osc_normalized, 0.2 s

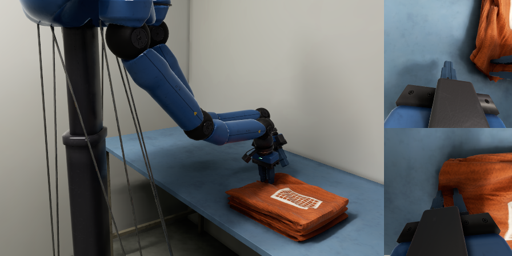R 524 200 848, 17 16 -97, 70 -72 0, 27. L 610 320 874, 43 -44 -79, -72 -70 0, 0. Base. Camera 299 -1233 1435, -5 96 -26, 100 5 1

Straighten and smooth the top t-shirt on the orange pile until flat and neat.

[0.005, -0.005, -0.008, -0.003, -0.001, -0.001, 0.58, 0.000, 0.000, 0.000, 0.000, 0.000, 0.000, 1.00, 0.000, 0.000, 0.000]
